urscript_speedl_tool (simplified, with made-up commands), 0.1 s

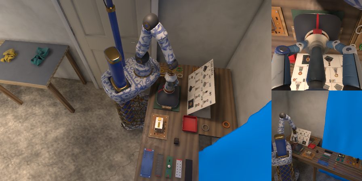R 183 1162 780, 0 100 -1, 63 1 77, 57, tips 0 -36 146, 32 19 146, -32 18 146. Base. Camera 1366, -7 84 53, 100 8 0

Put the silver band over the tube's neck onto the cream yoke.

speedl(in_tool([-0.005, -0.001, -0.164, 0.00, 0.00, 0.00]), a=5)
rq_move(148)
set_thumb([0.000, 0.000, 0.000])
set_index([0.000, 0.000, 0.000])
set_middle([0.000, 0.000, 0.000])
set_base([0.000, 0.000, 0.00])
